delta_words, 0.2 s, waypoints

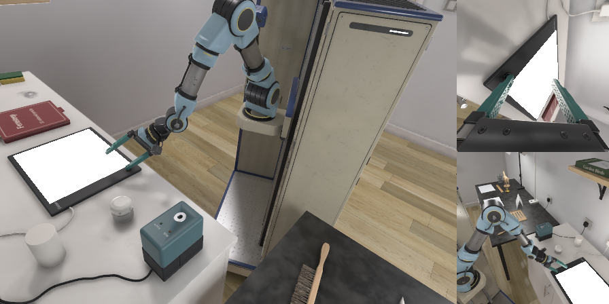R -319 607 719, -78 59 -20, -57 -81 -14, 80. Camera 671, 5 60 80, 100 -9 0

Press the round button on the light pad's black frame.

R right 0 open 1
